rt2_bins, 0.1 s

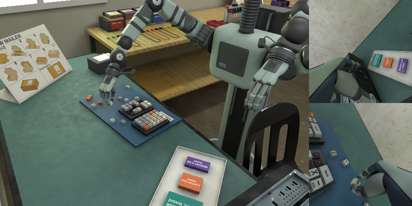R 571 -305 68, -1 0 -100, 94 33 -1, 6, tips 13 27 105, 13 54 106, 5 37 58, -8 34 52. L 439 280 309, 0 0 -100, -100 0 0, 81, tips 13 10 103, 18 -89 104, 3 -89 105, -11 -90 102. Base. Camera 1069 532 686, -57 -62 -55, -74 67 2

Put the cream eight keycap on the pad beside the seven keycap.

0 115 141 128 127 128 114 255 128 128 128 128 128 128 128 128 128 128 128 128 128 128 128 128 128 128 0 128 128 128 128 128 128 128 128 128 128 128 128 128 128 128
